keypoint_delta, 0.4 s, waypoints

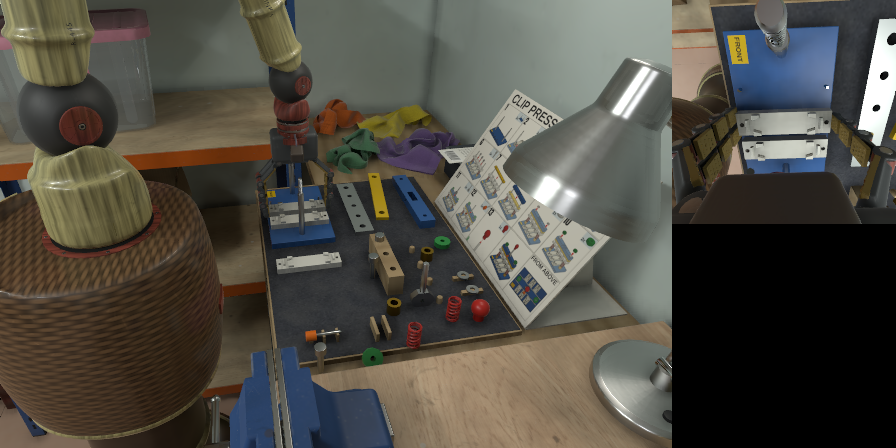R -85 554 910, 0 100 -1, 98 0 20, 121. Camera 551, 0 55 84, 100 0 0

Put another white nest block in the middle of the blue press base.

R500506500509500503490500499
